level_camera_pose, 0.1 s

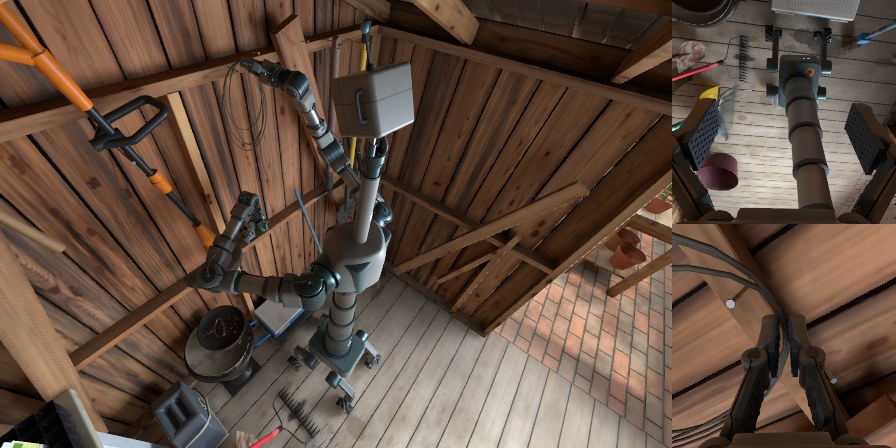R -293 352 1063, -85 -9 52, 31 -88 35, 7. L -302 986 812, 0 100 0, 58 0 81, 96. Base. Camera 2241, 4 74 68, 100 -6 0
R427588516415491552531412535007 L424746453500600500558500581096 B500500500

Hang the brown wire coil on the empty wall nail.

R422590519415491552531412535000
